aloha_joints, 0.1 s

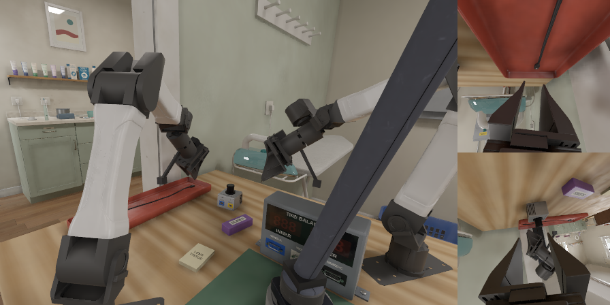R joints 25 -13 131 15 62 -22, 349 -96 114, 40 69 -60, -86 51 3, 50. L joints 20 26 94 20 75 -32, 531 111 59, 50 -45 -74, 79 59 18, 32. Camera -231 186 342, 93 -26 -25, -26 -97 4
[0.341, 0.455, 1.643, 0.346, 1.316, -0.562, 0.43, 0.428, -0.230, 2.281, 0.268, 1.085, -0.378, 0.67]

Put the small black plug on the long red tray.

[0.341, 0.368, 1.642, 0.423, 1.316, -0.562, 0.43, 0.428, -0.230, 2.281, 0.268, 1.085, -0.378, 0.67]
